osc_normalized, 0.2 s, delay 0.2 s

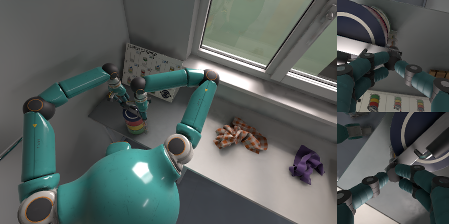R 318 -182 225, 1 1 -100, 99 -13 1, 11, tips 0 -15 145, 12 11 146, -12 15 147. L 446 -98 223, 0 -2 -100, 68 73 -1, 7, tips 0 11 143, 12 -13 146, -12 -13 146. Base. Camera -151 -88 997, 47 -24 -85, -41 -91 4

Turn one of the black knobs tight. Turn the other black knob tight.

[0.007, 0.003, 0.001, 0.001, 0.012, -0.690, 0.71, 0.000, 0.000, 0.000, 0.000, 0.007, 0.001, 0.000, -0.010, -0.004, -0.001, -0.009, -0.001, -0.017, -0.013, -0.679, 1.00, 0.000, -0.011, -0.006, 0.000, 0.000, 0.000, 0.000, 0.000, 0.000, 0.000, 0.000, 0.000]
